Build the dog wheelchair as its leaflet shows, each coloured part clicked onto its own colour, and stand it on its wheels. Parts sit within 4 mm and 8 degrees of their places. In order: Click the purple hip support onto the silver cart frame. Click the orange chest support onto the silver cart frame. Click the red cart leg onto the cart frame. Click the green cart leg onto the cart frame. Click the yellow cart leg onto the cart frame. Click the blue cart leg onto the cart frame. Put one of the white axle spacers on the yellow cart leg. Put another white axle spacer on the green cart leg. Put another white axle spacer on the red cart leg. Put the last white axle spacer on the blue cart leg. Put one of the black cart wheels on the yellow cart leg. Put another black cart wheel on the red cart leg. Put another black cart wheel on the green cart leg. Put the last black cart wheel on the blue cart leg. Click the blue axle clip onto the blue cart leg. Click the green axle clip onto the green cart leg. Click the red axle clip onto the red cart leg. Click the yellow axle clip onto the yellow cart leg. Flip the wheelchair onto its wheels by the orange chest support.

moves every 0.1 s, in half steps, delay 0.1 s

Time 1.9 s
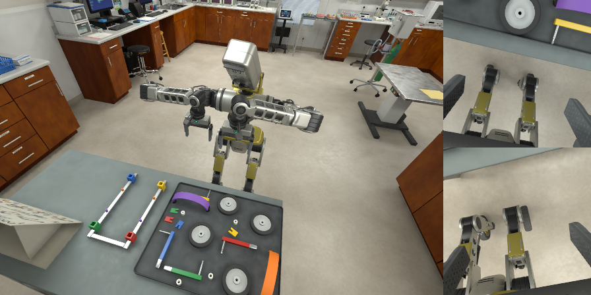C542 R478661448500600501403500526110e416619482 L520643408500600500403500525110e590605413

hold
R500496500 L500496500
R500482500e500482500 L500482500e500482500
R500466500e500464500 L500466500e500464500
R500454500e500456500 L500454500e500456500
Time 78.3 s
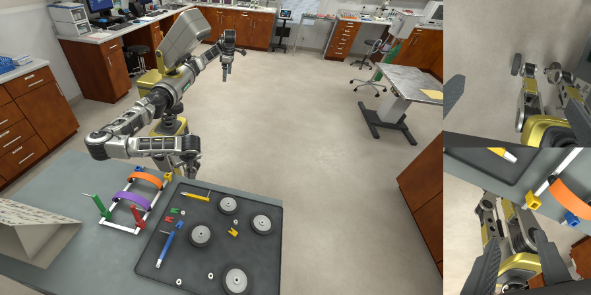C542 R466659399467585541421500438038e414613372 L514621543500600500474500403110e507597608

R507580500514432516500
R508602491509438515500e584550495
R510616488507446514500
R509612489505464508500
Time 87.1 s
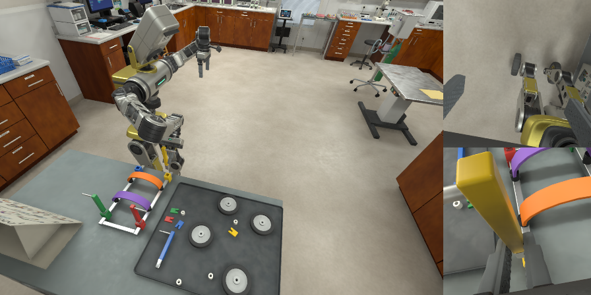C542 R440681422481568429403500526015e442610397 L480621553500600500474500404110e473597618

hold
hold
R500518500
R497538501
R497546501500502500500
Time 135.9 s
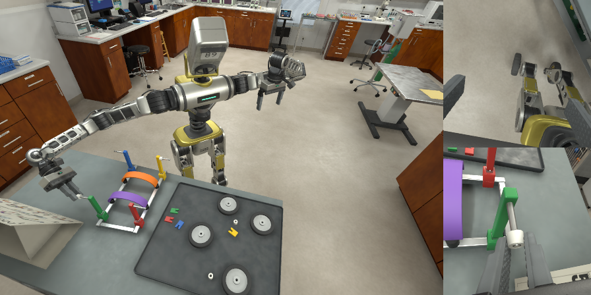C542 R365677367568561459484457411017e364641452 L562621463500600500413500450110e603597514

hold
R500500500
hold
R503500499
R511500498
R522500495500498500500
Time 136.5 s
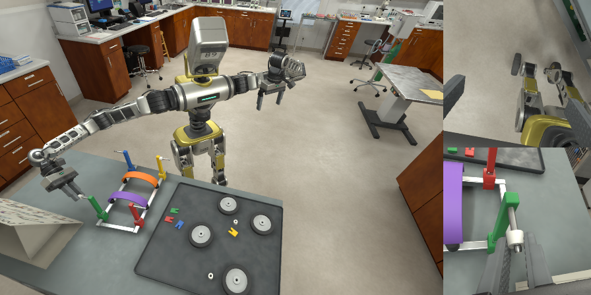C542 R366677367568561459484457411017e365641452 L562621463500600500413500450110e603597514

R529500495
R529500495
R521500497
R516500498
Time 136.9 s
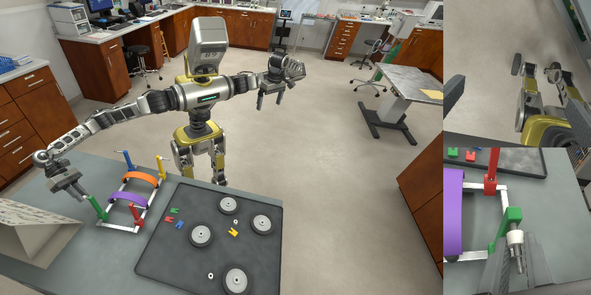C542 R372677366568561459484458411017e365641454 L562621463500600500413500450110e603597514

hold
hold
hold
R500500500500500500518
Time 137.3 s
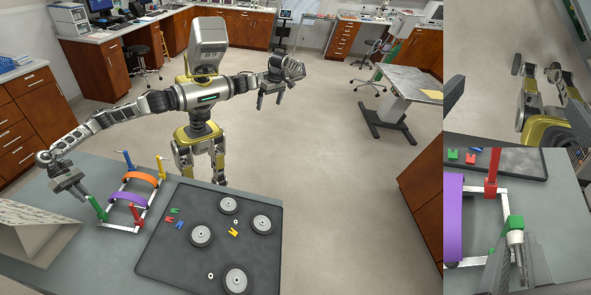C542 R373677365568561459484458411017e365642454 L562621463500600500413500450110e603597514

hold
hold
hold
R495494504
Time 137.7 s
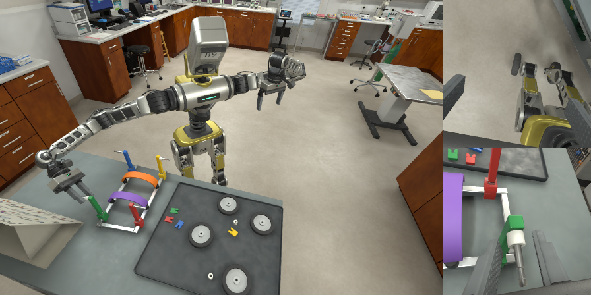C542 R374677365568561459484458411035e365642454 L562621463500600500413500450110e603597514

R484484511e500500504
R482468512497498505500e497494508
R495446511493492510500e495486508
R532440499486482517504
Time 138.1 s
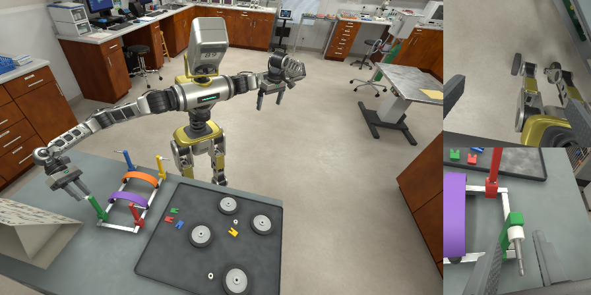C542 R371672367567562459487456411035e364640456 L562621463500600500413500450110e603597514

R579456477477472528500
R610472462471464534500
R621482457470462535500e498494470
R620490454468464534500e498492458
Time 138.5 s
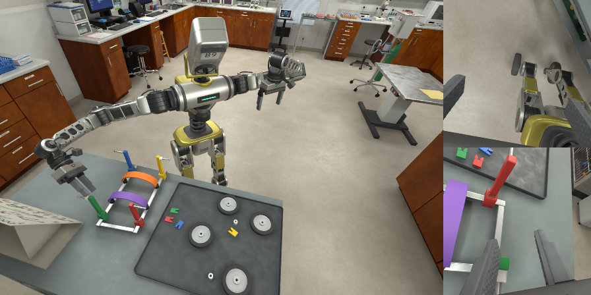C542 R389663362562569462517441421039e363637453 L562621463500600500413500450110e603597514

R620494451468466534500e498482444
R619498448471466534500e498470432
R618502446471464534500e504460417
R617504444471464534500e511448405
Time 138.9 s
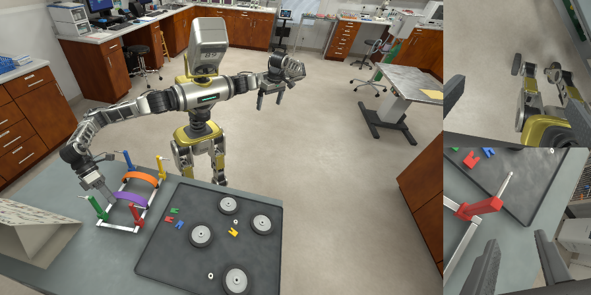C542 R415662351553575461552435444039e363631438 L562621463500600500413500450110e603597514

R615506443471466534500e521436397
R616510442471468534500
R614512441471466534500
R614516438472466532500
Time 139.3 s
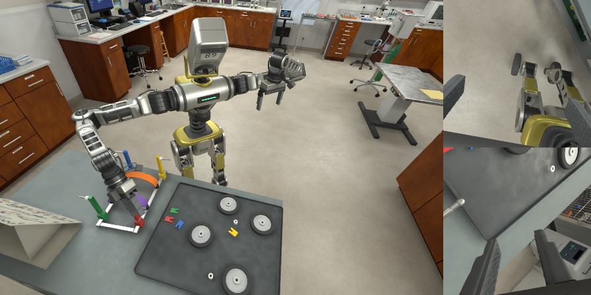C542 R441664339543579457579444475039e371617414 L562621463500600500413500450110e603597514

R614520438472468532500
R614526438472468532500
R611528438473470530500e612464411
R609536437473470530500e622478422
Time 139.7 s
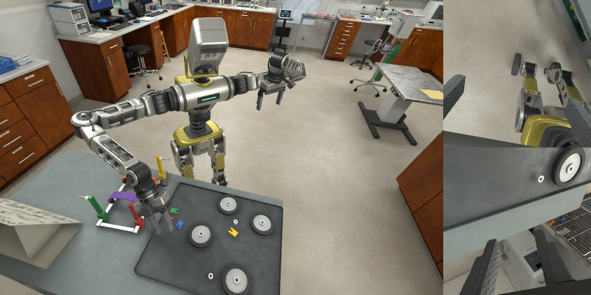C542 R465669326536579451593463507039e392607392 L562621463500600500413500450110e603597514

R607544438473470530500e628492435
R602558442474472529500
R595568445477476525500
R579582456480480520500
